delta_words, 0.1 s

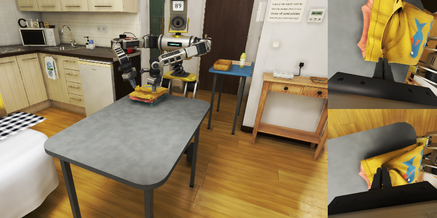R -203 444 1378, 28 94 19, 38 -29 88, 4. L -57 443 1301, -3 94 34, 43 -29 86, 3. Base. Camera 545, 1 41 91, 100 -2 0

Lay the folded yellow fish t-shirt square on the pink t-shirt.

R left 3 down 6 near 9 tipaway 2 tipright 1 open 2 L left 4 down 7 near 10 tipaway 2 tipright 1 open 2 B500500500
